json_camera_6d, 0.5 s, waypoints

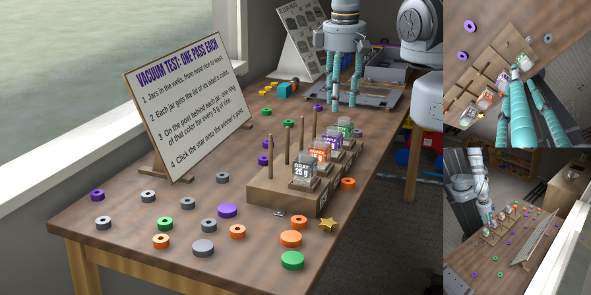R 294 -113 1287, 3 91 42, 48 -38 79, 50. Base. Camera 590, -4 -91 -42
{"arm": {"position": [0.294, -0.113, 1.287], "rotation": [-0.879, -0.174, 0.444, 0.476, -0.383, 0.792], "gripper": 0.050}, "base": [0.000, 0.000, 0.000]}

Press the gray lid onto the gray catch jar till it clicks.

{"arm": {"position": [0.213, -0.094, 1.189], "rotation": [-0.789, -0.236, 0.568, 0.614, -0.346, 0.709], "gripper": 0.053}, "base": [0.000, 0.000, 0.000]}
